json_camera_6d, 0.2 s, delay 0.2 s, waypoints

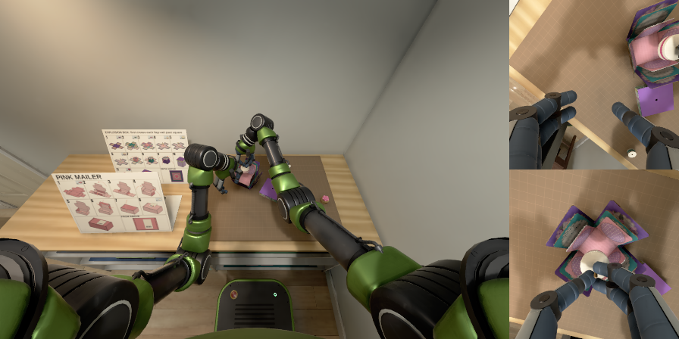R -48 -28 849, -5 62 78, 94 -23 24, 0, tips 0 -6 145, 12 7 147, -12 4 146. L -102 64 705, 0 62 79, 77 -51 39, 45, tips 0 32 146, 12 -30 146, -12 -30 147. Base. Head 0 52. Camera 807, 0 -62 -79
{"right": {"position": [-0.048, -0.028, 0.849], "rotation": [-0.328, -0.751, 0.573, 0.943, -0.226, 0.244], "gripper": 0.000, "thumb": [0.000, -0.006, 0.145], "index": [0.012, 0.007, 0.147], "middle": [-0.012, 0.004, 0.146]}, "left": {"position": [-0.102, 0.064, 0.705], "rotation": [-0.644, -0.601, 0.473, 0.765, -0.509, 0.394], "gripper": 0.045, "thumb": [0.000, 0.032, 0.146], "index": [0.012, -0.030, 0.146], "middle": [-0.012, -0.030, 0.147]}, "base": [0.000, 0.000, 0.000], "head": [-0.002, 0.902]}

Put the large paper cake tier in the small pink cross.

{"right": {"position": [-0.048, 0.015, 0.904], "rotation": [-0.330, -0.775, 0.539, 0.944, -0.266, 0.196], "gripper": 0.000, "thumb": [0.000, -0.003, 0.144], "index": [0.012, 0.003, 0.145], "middle": [-0.012, 0.003, 0.145]}, "left": {"position": [-0.102, 0.064, 0.706], "rotation": [-0.645, -0.602, 0.470, 0.764, -0.505, 0.401], "gripper": 0.044, "thumb": [0.000, 0.032, 0.146], "index": [0.012, -0.030, 0.147], "middle": [-0.012, -0.031, 0.147]}, "base": [0.000, 0.000, 0.000], "head": [-0.001, 0.902]}
